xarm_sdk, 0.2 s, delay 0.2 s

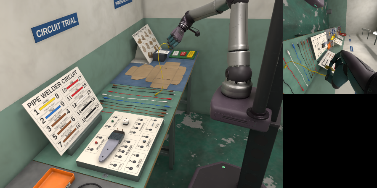R 493 -140 1132, 64 28 -71, -40 92 1, 0, tips 18 35 106, 19 55 108, 7 45 63, -10 43 56, -22 42 51. Base. Camera -59 1083 1591, 46 -73 -50, -86 -50 -7
arm.set_servo_cartesian([492.7, -140.2, 1131.5, 179.3, 44.6, -157.2])
arm.set_gripper_position(0)
arm.move_thumb(17.9, 34.8, 106.4)
arm.move_index(18.8, 54.7, 108.5)
arm.move_middle(6.7, 44.6, 63.3)
arm.move_ring(-10.1, 42.8, 56.3)
arm.move_little(-22.1, 41.7, 51.3)
base.move(0.0, 0.0, 0.0)

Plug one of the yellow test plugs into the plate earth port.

arm.set_servo_cartesian([564.1, -123.7, 1148.0, 179.3, 54.6, -154.7])
arm.move_thumb(18.3, 40.6, 103.6)
arm.move_index(20.0, 48.5, 105.6)
arm.move_middle(6.6, 44.5, 63.7)
arm.move_ring(-10.0, 43.1, 56.7)
arm.move_little(-21.2, 41.0, 52.2)
base.move(0.0, -0.1, 0.0)
